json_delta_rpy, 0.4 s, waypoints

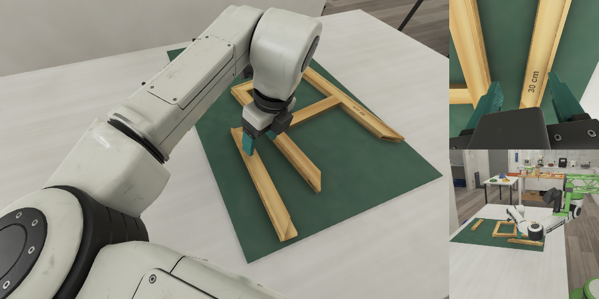R 730 1 63, 1 0 -100, -31 95 0, 66. Base. Camera 508 171 428, 52 -19 -83, -34 -94 0

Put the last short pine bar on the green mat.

{"arm": {"position": {"x": -58.7, "y": 25.0, "z": -16.8}, "rotation": {"roll": -0.2, "pitch": 0.5, "yaw": -20.0}}}
